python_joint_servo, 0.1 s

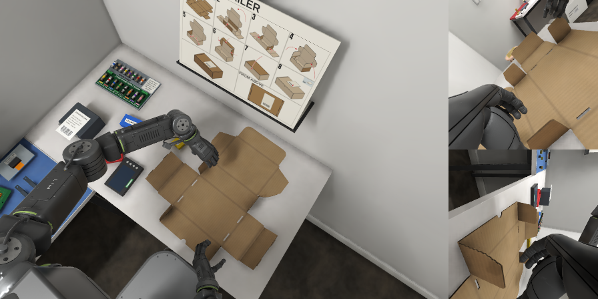R joints 3 48 -65 126 -22 -33 -11, 335 -65 97, 77 -2 -64, 2 100 0, 61, tips 12 -3 105, 18 71 105, 3 70 105, -10 67 102, -23 73 92. L joints 54 30 -66 56 99 -65 -82, 565 160 98, 3 0 -100, 2 100 0, 60, tips 13 4 104, 17 -69 105, 3 -70 105, -11 -71 102, -23 -72 91. Torso joints 833. Base. Camera 325 -120 1112, 29 23 -93, 61 -79 0
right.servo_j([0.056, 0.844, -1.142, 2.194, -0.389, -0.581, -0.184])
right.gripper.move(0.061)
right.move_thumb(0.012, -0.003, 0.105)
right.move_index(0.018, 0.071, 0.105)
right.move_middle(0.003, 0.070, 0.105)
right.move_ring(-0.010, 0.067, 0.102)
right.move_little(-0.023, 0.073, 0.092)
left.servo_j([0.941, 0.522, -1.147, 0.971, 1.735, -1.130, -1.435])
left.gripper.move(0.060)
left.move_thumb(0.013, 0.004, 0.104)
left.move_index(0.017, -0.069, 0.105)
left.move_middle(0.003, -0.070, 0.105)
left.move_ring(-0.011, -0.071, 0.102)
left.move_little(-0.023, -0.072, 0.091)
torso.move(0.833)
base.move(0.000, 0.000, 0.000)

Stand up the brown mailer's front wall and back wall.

right.servo_j([0.050, 0.840, -1.138, 2.178, -0.399, -0.568, -0.179])
right.gripper.move(0.042)
right.move_thumb(0.012, 0.008, 0.105)
right.move_index(0.018, 0.060, 0.105)
right.move_middle(0.003, 0.061, 0.106)
right.move_ring(-0.010, 0.062, 0.102)
right.move_little(-0.023, 0.065, 0.092)
left.servo_j([0.936, 0.513, -1.146, 0.952, 1.735, -1.127, -1.449])
left.gripper.move(0.043)
left.move_thumb(0.013, -0.008, 0.104)
left.move_index(0.017, -0.061, 0.105)
left.move_middle(0.003, -0.062, 0.105)
left.move_ring(-0.011, -0.062, 0.102)
left.move_little(-0.023, -0.064, 0.091)
